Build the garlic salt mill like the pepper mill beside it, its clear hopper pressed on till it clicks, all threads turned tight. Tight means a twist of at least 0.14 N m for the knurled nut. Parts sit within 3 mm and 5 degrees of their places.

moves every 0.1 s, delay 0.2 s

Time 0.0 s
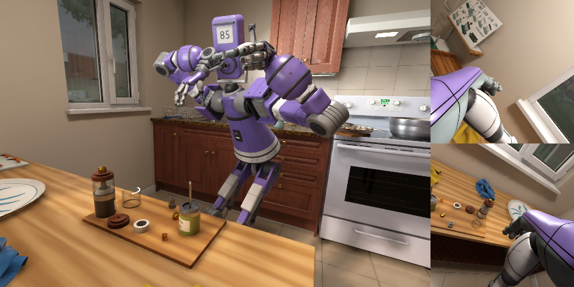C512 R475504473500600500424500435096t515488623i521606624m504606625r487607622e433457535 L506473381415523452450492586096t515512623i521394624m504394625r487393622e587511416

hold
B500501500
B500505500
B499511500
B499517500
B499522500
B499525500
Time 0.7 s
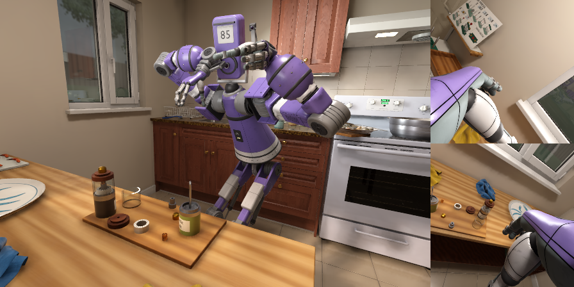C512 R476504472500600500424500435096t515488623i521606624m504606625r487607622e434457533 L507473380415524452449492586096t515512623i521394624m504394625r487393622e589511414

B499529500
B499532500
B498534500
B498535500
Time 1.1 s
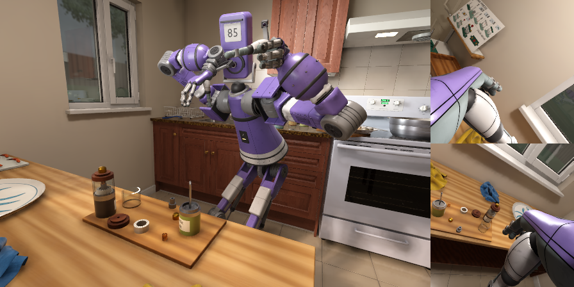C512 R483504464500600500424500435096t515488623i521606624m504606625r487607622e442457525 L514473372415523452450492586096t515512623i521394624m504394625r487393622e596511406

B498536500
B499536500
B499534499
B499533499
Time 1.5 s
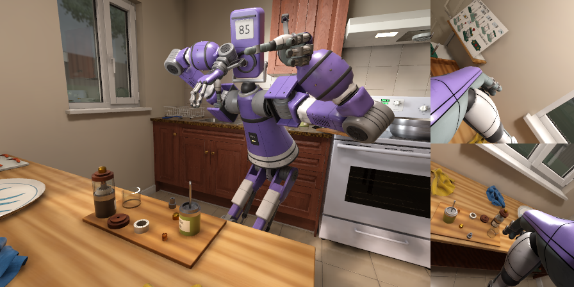C512 R494504453500600500424500435096t515488623i521606624m504606625r487607622e453457514 L525473360415523452450492586096t515512623i521394624m504394625r487393622e607511395

B499529500
B499526500
B499521500
B499516500
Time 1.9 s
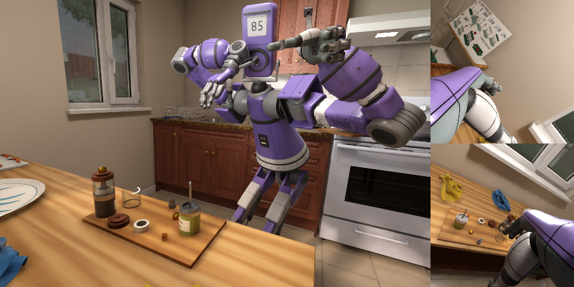C512 R505504441500600500424500435096t515488623i521606624m504606625r487607622e464457501 L536473348415523453450491586096t515512623i521394624m504394625r487393622e618511382

B499511500
B499506500
hold
hold
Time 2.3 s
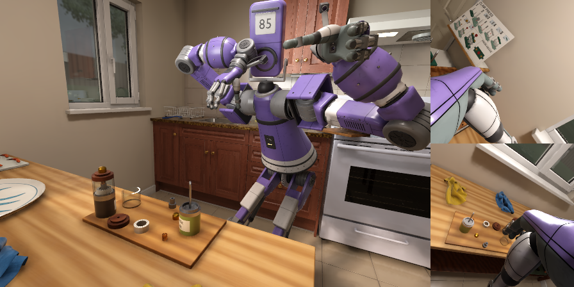C512 R509504436500600500424500435096t515488623i521606624m504606625r487607622e468457498 L540473344415523453450491586096t515512623i521394624m504394625r487393622e622511379

hold
hold
hold
Rm500499500
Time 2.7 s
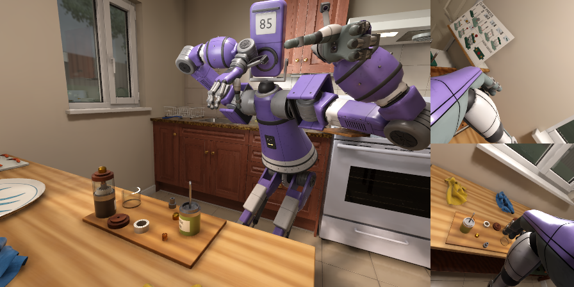C512 R509504436500600500424500435096t515488623i521606624m504606625r487607622e468457497 L540473344415523453450492586096t515512623i521394624m504394625r487393622e622511379

Ri498500500m500488501r500494501
Ri496500500m500457488r500467498
Ri495500500m502442464r502438474
Rm502454454r502443453
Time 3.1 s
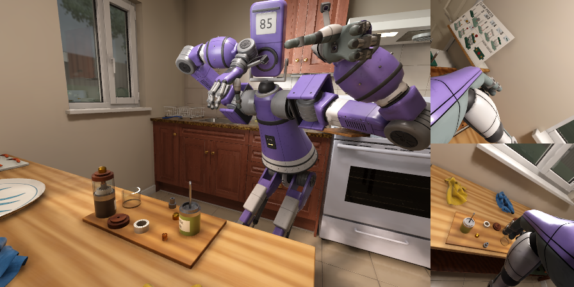C512 R510504436500600500424500435096t515488623i521606624m504604626r487606622e468457497 L540473344415523453450492586096t515512623i521394624m504394625r487393622e622511379

Ri498500500m502478464r504468449
Rr502492471
Rm500498493
Rm500500495r500500495
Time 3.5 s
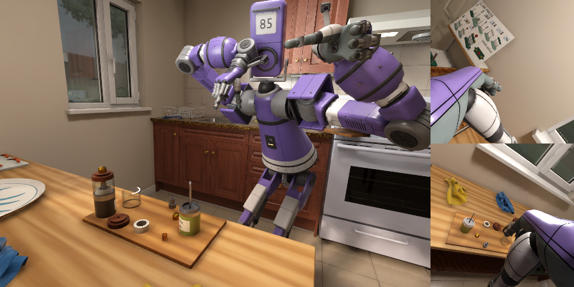C512 R510504436500600500424500435071t515488623i516604624m506544580r490540574e468457497 L540473344415523453450492586096t515512623i521394624m504394625r487393622e622511379

hold
Li498500500m500512501r500507501
Li496500500m500543488r500533498
Li495500500m502559464r502562474
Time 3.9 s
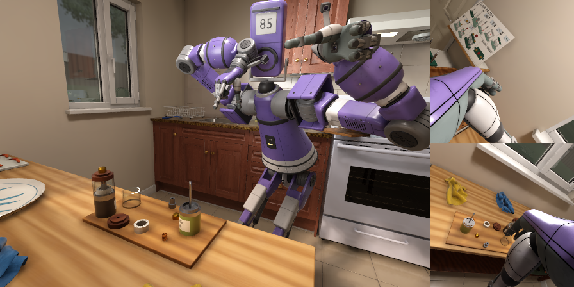C512 R510504436500600500424500435072t515488623i516605624m506544575r490540567e468457497 L540473344415523453450492586096t515512623i521394624m504394625r487393622e622511379

Li496500500m502546454r502556453
Lm502522464r504532449
Lr502508471
Lm500502493
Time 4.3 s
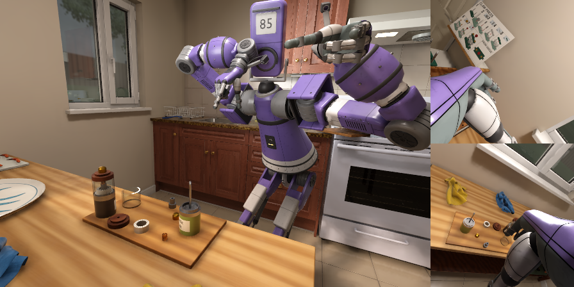C512 R510504436500600500424500435072t515488623i516605624m506544574r490540566e468457497 L540473344415523453450492586074t515512623i516395624m505451594r488452599e622511379

Lm500500495r500500495
L498504502500502498500t500495501i500510501
L493512505500505495500t500490501
L488521509500509491500t500492501i500509501
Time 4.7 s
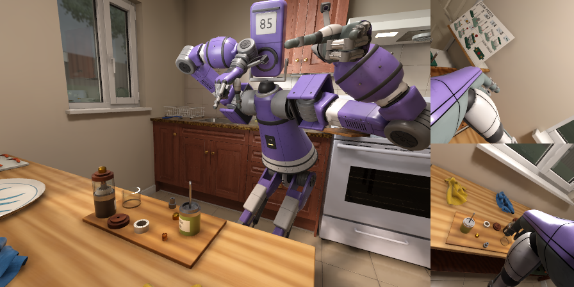C512 R510504436500600500424500435072t515488623i516605624m506544574r490540566e468457497 L540473344415524453450492586072t515512623i515395624m506457575r490460568e623511379

L483529514500514487500t500494500i500504500
L480534516500516485500t500497501i500505501
L479537517500517484500t500488501i500513501m500500498r500500498
L478538517500518484500t500498500i500502500m501500500r500501500
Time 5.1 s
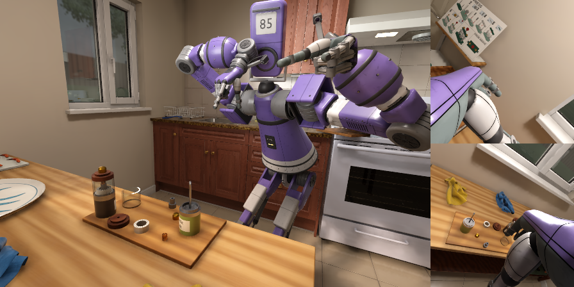C512 R510504436500600500424500435072t515488623i516605624m506544574r490540566e468457497 L535482348413535464461498592057t515503624i515406625m506456574r490460566e625512380

L477538517500518484500t500491500i500508500m500500499r500500499
L477538518500518484500t500504499i500493499m500500501r500500501
L477537517499517484500
L476539517500517484500
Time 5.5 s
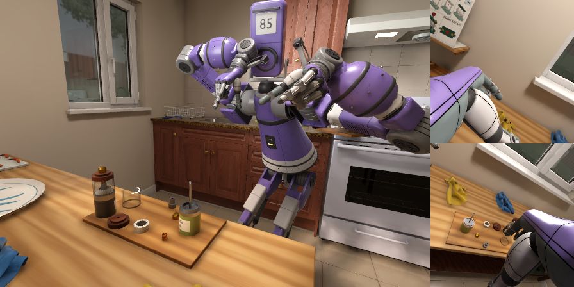C512 R510504436500600500424500435072t515488623i516605624m506544574r490540566e468457497 L525502358419558489490505599045t515495625i515414626m506456573r490460565e625515381

L476538518500518484500
L476538518500518484500
L477536517500516485500
L481530514500513487500
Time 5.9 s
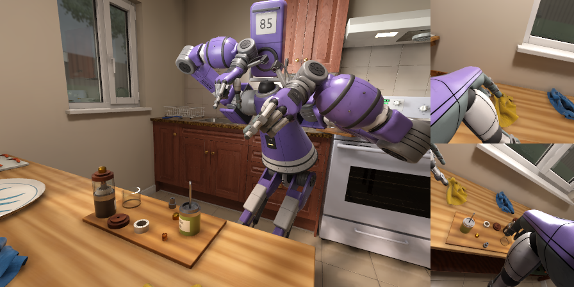C512 R510504436500600500424500435072t515488623i516605624m506544574r490540566e468457497 L516517365433574506515505599052t515499624i515408625m506456574r490460566e618521379

L486522510500510490500
L491513507500507494500
L497506503
hold
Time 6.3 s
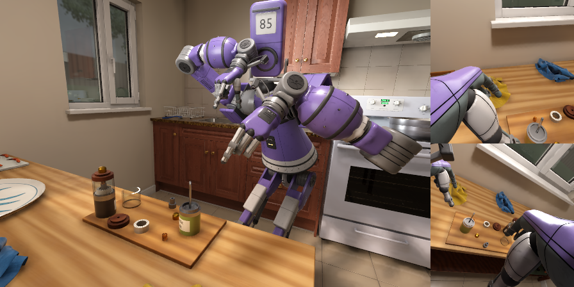C512 R510504436500600500424500435072t515488623i516605624m506544574r490540566e468457497 L508531372452586518536500593053t515499624i515407625m506456574r490460566e607526377

hold
hold
hold
R502501499500500498500
R506504498499501494500
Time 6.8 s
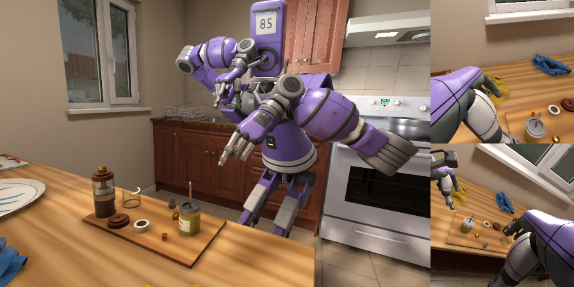C512 R510504436500600500424500435072t515488623i516605624m506544574r490540566e468457497 L508533373454587519538500592053t515499624i515407625m506456574r490460566e606527377

R510506497498502490500e497505500
R515508497498503486500e496506500
R520509496498505481500e495508499
R524509495498507476500e492512499
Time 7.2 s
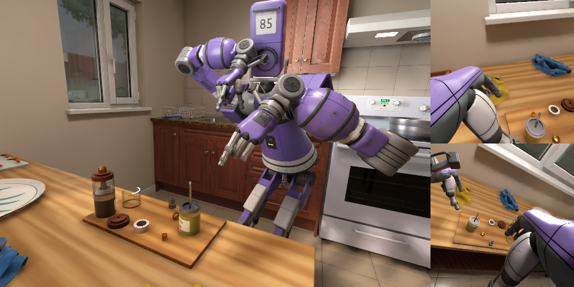C512 R512505435509600498423505436072t515488623i516605624m506544574r490540566e467459497 L508533373454587519538500592053t515499624i515407625m506456574r490460566e606527377

R528508494499508472500e491514500
R532505494499510467500e490518500
R534501494501513464500e489518501
R536495494503516460500e489520501
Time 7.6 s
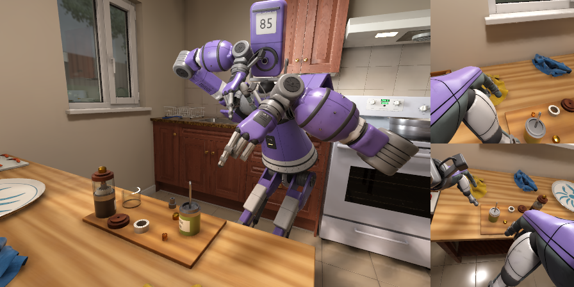C512 R524509433542591493424531443072t515488623i516605624m506544574r490540566e464463497 L508533373454587519538500592053t515499624i515407625m506456574r490460566e606527377

R535489493506518457500e489522501
R533481491509520452500e488526502
R527474489513522449500e488528503
R519468486517523447500e488530504
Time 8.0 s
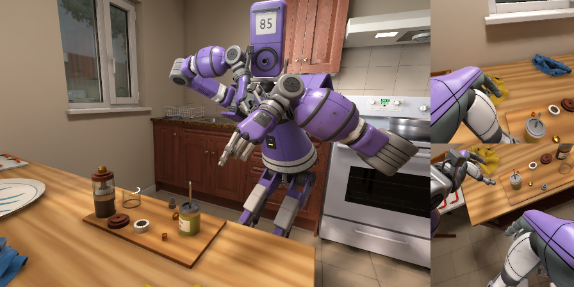C512 R542505429583553481444574462072t515488623i516605624m506544574r490540566e460472497 L508533373454587519538500592053t515499624i515407625m506456574r490460566e606527377

R509464483520523445500e490529505
R498461480524523442500
R484462476527522440500
R471467474528520439500
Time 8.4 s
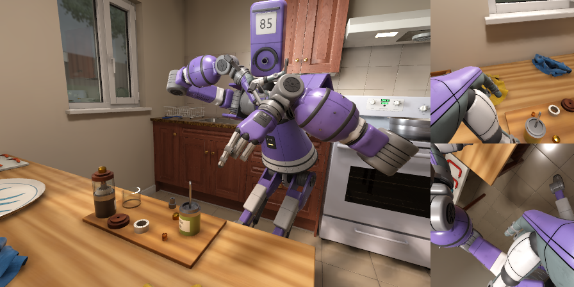C512 R551489422588488453510599493072t515488623i516605624m506544574r490540566e455484498 L508533373454587519538500592053t515499624i515407625m506456574r490460566e606527377

R458473472530519436500
R447482471531518434500
R437493471530517433500
R430505473527516433500e499534510
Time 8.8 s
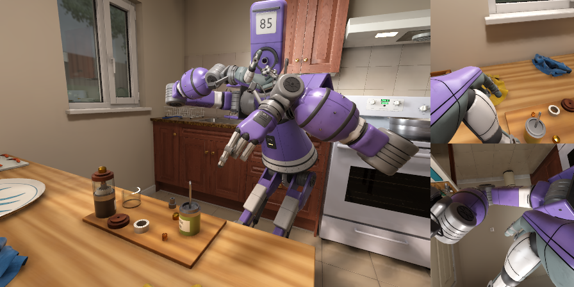C512 R534472408528456414592537511072t515488623i516605624m506544574r490540566e452501503 L508533373454587519538500592053t515499624i515407625m506456574r490460566e606527377

R424515477523516433500e500530511
R421520482519517436500e501525511
R417525486517520438500e501521510
R416531492515523442500e502516506
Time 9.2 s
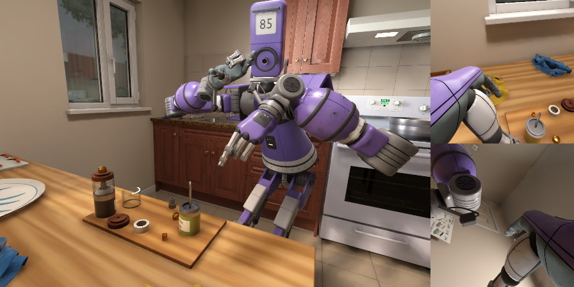C512 R500477397476494403578440484072t515488623i516605624m506544574r490540566e451513508 L508533373454587519538500592053t515499624i515407625m506456574r490460566e606527377

R419537499513524446500e501512507
R428540506513524451500e501509505
R438544513513524454500e502508502
R452546518513522459500
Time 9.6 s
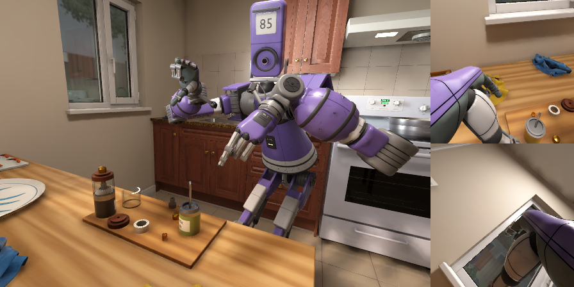C512 R463493395462544419497411454072t515488623i516605624m506544574r490540566e452519511 L508533373454587519538500592053t515499624i515407625m506456574r490460566e606527377

R463546522513521462500
R473543524513519466500
R483539524513516470500
R490534523512514474500
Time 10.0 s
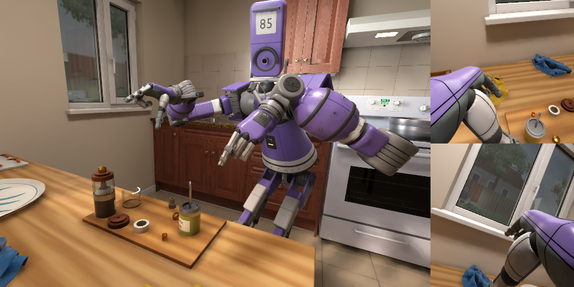C512 R444515405478577441433444451072t515488623i516605624m506544574r490540566e453522513 L508533373454587519538500592053t515499624i515407625m506456574r490460566e606527377

R494528522510512478500
R498523519509510482500
R500519517508508485500
R502513512507506489500
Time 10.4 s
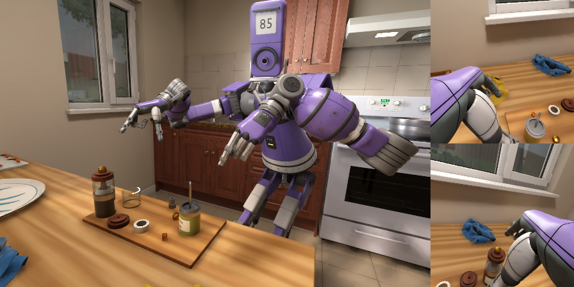C512 R441530415500590457410482461072t515488623i516605624m506544574r490540566e453524514 L508533373454587519538500592053t515499624i515407625m506456574r490460566e606527377

R501508509505504492500
R501504505503502495500
R500502502
hold
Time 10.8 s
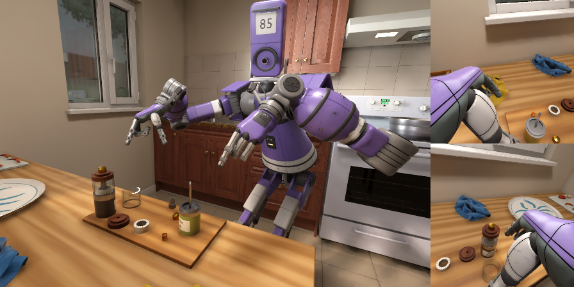C512 R442535421512593464405499468072t515488623i516605624m506544574r490540566e453525514 L508533373454587519538500592053t515499624i515407625m506456574r490460566e606527377

hold
R501506492t500505501i499495501
R503514483t500511501i499489501
R504522475499499500500t500511501i500489501
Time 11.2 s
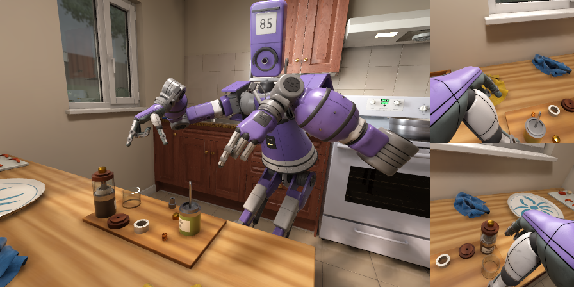C512 R442535421512593465405500469072t515488623i516605624m506544574r490540566e453525514 L508533373454587519538500592053t515499624i515407625m506456574r490460566e606527377

R505527470499498500500t500513500i500488500
R506530467t500512500i500488500e509509477
R506530465500499501500t500507501i500493501
R505530465499498501500t501524498i502476498m500500498r500500498
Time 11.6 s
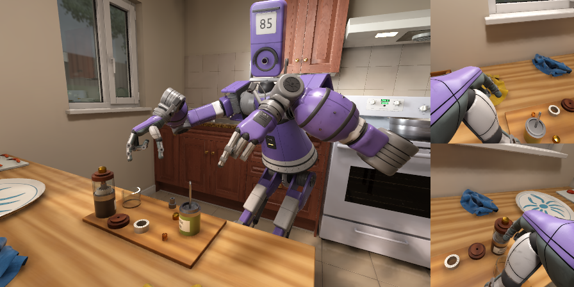C512 R445548407513593465406501466047t515504624i515589625m506544574r490540566e457529504 L508533373454587519538500592053t515499624i515407625m506456574r490460566e606527377

R505531466t500502500i500498500m501500500r499500500
R505531468499499500500t500518498i501482498m500500499r500500499
R505528471t499492500i499510500m500500501r500500501
R503523480500499501500
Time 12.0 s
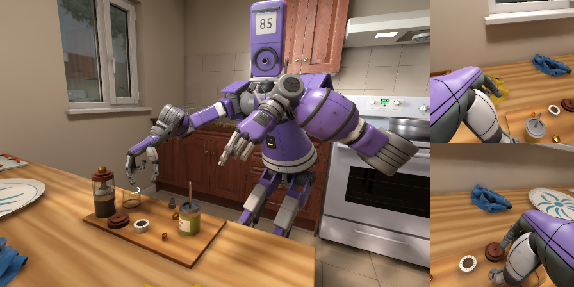C512 R447561392514592464407500464028t515516624i516576625m506544573r490540565e463534492 L508533373454587519538500592053t515499624i515407625m506456574r490460566e606527377

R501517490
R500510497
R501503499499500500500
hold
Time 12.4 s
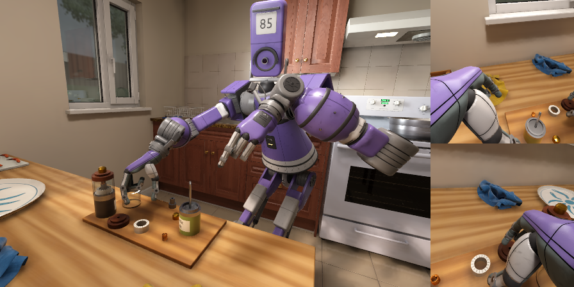C512 R448569386514593465407500463037t515511624i515583625m506544574r490540566e466536488 L508533373454587519538500592053t515499624i515407625m506456574r490460566e606527377

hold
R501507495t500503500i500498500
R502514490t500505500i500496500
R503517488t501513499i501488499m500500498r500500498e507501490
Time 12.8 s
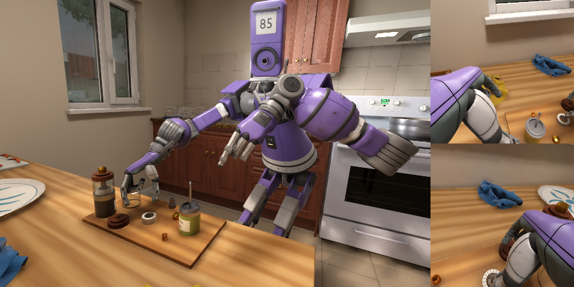C512 R448570385514592464407500463037t515511624i515583625m506544574r490540566e467537487 L508533373454587519538500592053t515499624i515407625m506456574r490460566e606527377

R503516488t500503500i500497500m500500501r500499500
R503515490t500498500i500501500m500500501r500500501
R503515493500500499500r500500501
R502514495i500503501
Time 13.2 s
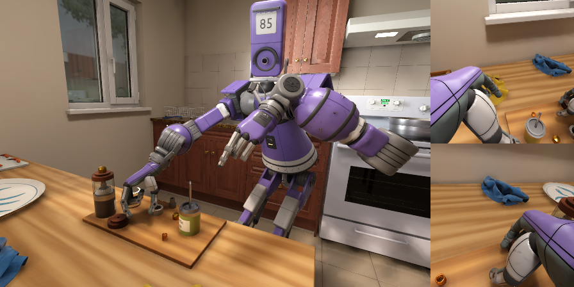C512 R449576381514592464407500463025t515519624i515576625m506544574r490540565e470537483 L508533373454587519538500592053t515499624i515407625m506456574r490460566e606527377

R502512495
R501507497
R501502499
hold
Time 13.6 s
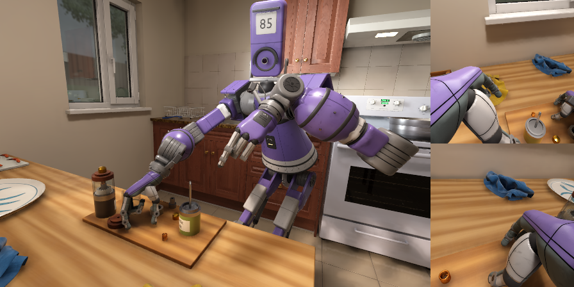C512 R450582378515592465407501463033t515514624i515580626m506544575r490540566e473539481 L508533373454587519538500592053t515499624i515407625m506456574r490460566e606527377

hold
R498491504t500497500i499502499
R497482507t500496500i499503499
R496476509i500503500
R496475510
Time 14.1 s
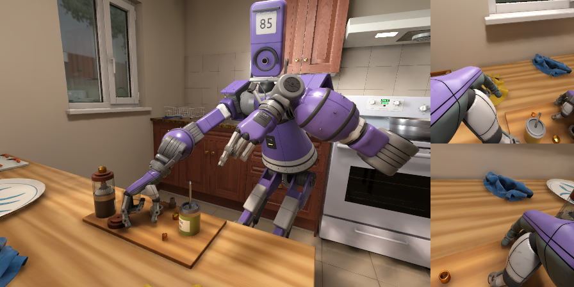C512 R450578380514592464407500463035t515512624i515581625m506544575r490540566e471538482 L508533373454587519538500592053t515499624i515407625m506456574r490460566e606527377

R497478508e489491508
R497484506
R498492504
hold
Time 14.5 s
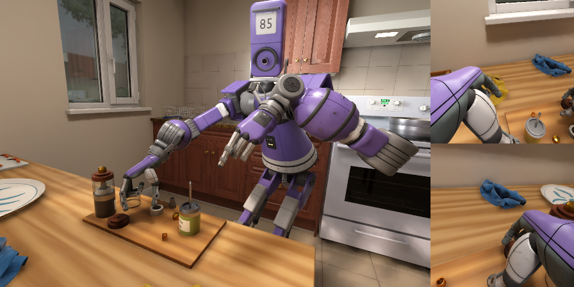C512 R448570383514592464407500463038t515510624i515583626m506544575r490540566e468536485 L508533373454587519538500592053t515499624i515407625m506456574r490460566e606527377

hold
R500500499
R501499501 L499501498t500496500i500503500
R503498510499504500500 L494504490499503500500t500493501i500508501
R506498521499509500500 L487508481499506500500t500497500i500503500
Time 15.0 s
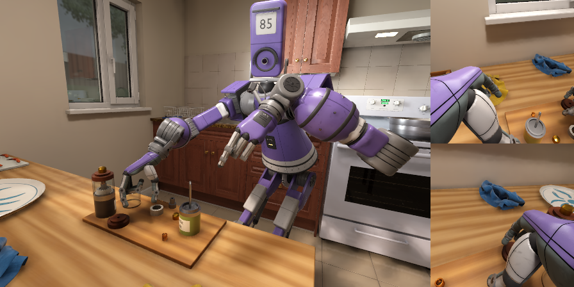C512 R448568384514592464407500463038t515510624i515583626m506544575r490540566e467535485 L508533373454587519538500592053t515499624i515408625m506456574r490460566e606527377

R510498532499513500500 L481512471500510500500
R513498538499515500500 L477515463500512500500
R513500540499516500500e497512522 L476517461500512501500e481503498
R512502537499516499500e499510518 L477518464499511501500
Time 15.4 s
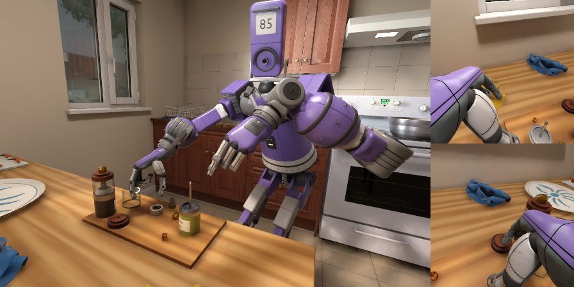C512 R451567394508592461403499478038t515510624i515583626m506544575r490540566e465538492 L501537363457587525549500587047t515495624i515411625m506456574r490460566e603529377

R509505527499513499500 L483518473499509500500
R505507514500509500500 L491515485499507500500
R503506505 L496509493
R501502501 L499503498
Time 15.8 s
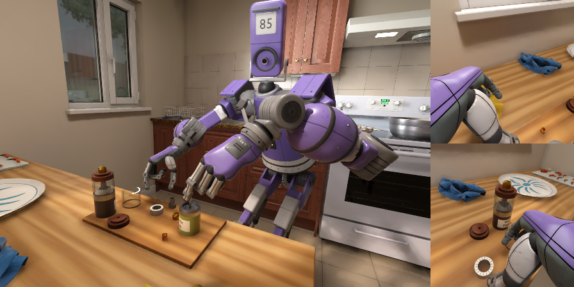C512 R456568408500591458400499500038t515510624i515583626m506544575r490540566e466544500 L492545349461587531563500578047t515496624i515411625m506456574r490460566e593531377

hold
hold
R499507494500501500500t500503500i500498500
R499514489t500506500i500495500m500500499
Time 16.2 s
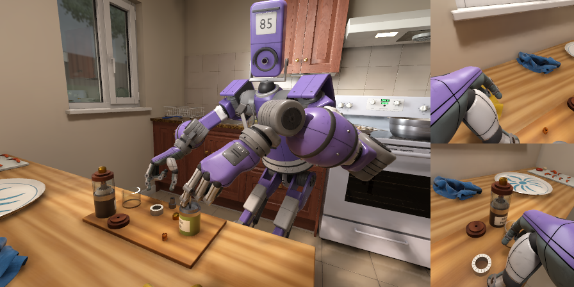C512 R456569408499591458400499501038t515510624i515583626m506544575r490540566e466545500 L492546349461587531563501577047t515496624i515411625m506456574r490460566e593531377

R499517487t501518498i501483498m500500497r500500498
R499517488500500499500t500503500i500497500m500500499r500501500
R499516490t500497500i500503500m500500501r500500501
R500515491r500500501
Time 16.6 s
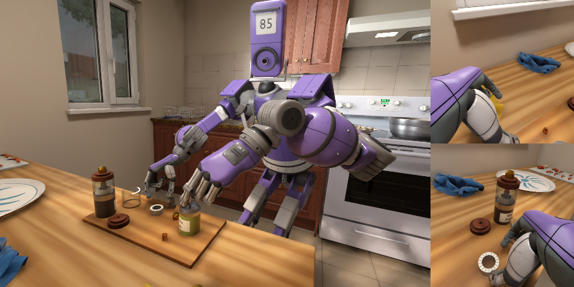C512 R455575404499591458400500502023t515521623i516573625m506544573r490540565e468546497 L492546349461587531563501577047t515496624i515411625m506456574r490460566e593531377

R500513493
R500511495i500501500e502500496
R500507497
hold
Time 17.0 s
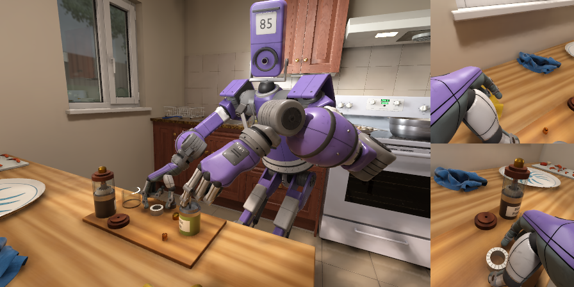C512 R455581400500591459400500502033t515514624i515580625m506544574r490540566e471548495 L492546349461587531563501577047t515496624i515411625m506456574r490460566e593531377

hold
hold
R501499501t500506500i500495500
Rt500512500i500489500
R500499500t500512500i500488500
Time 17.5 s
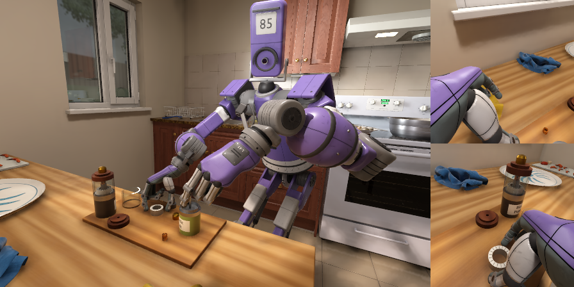C512 R455582400500591458400500502033t515514624i515580625m506544574r490540566e471548494 L492546349461587531563501577047t515496624i515411625m506456574r490460566e593531377

Rt500501500i500498500
Rt501504499i501495499m500500498r500500499
Rt501510498i501489497m500500497r500500497
Rt501513497i501487497
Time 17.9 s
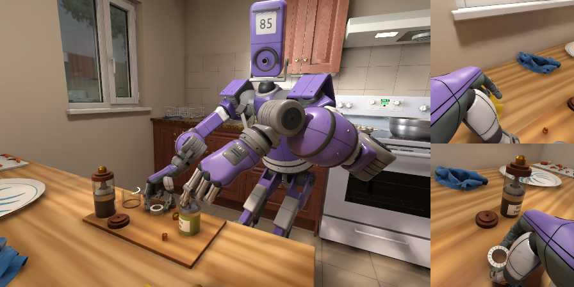C512 R455582400500591458400500502023t515521624i515573626m506544574r490540566e471548494 L492546349461587531563501577047t515496624i515411625m506456574r490460566e593531377

R500499500m500500497r500500497
R500492500500499501500t501514497i501487497m500500497r500500497
R500483499500497501500m500500497
R503472498500495500500m500500497r500500497
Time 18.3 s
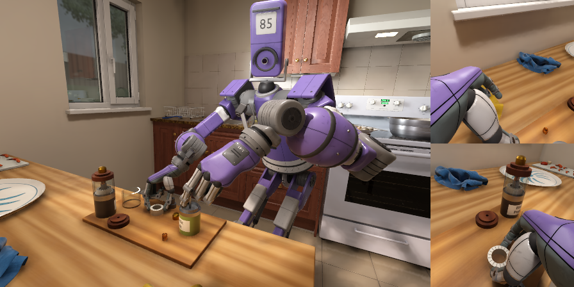C512 R455581400499591458400500501020t515522624i515571625m506544570r490540562e470547494 L492546349461587531563501577047t515496624i515411625m506456574r490460566e593531377

R506463495500493500500
R512460490501492500500m500500497r500501497e493481489
R519461486501492500500e496480483
R524464482500492500500m500500497r500501498e501483479
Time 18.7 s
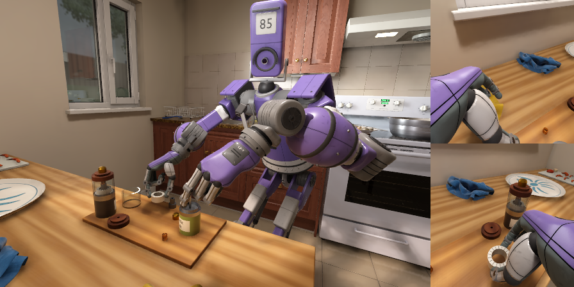C512 R458566398503591459400500491020t515522624i515571625m506544567r490541559e467541492 L492546349461587531563501577047t515496624i515411625m506456574r490460566e593531377

R526468480500492499500
R527469479500492499500m500501498r500501498
R527469480500492500500
R527470480500492500500
